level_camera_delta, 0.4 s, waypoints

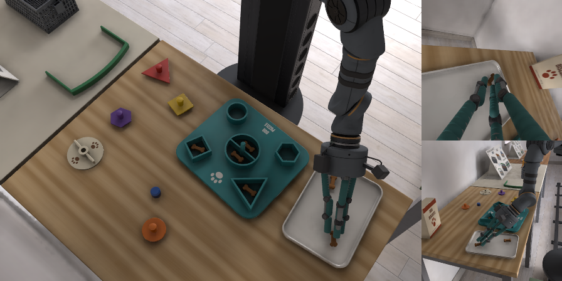R 266 961 278, -6 64 -76, -5 -77 -64, 19. Camera 996, -2 88 47, 100 2 0

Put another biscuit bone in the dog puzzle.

R461456557513496496481
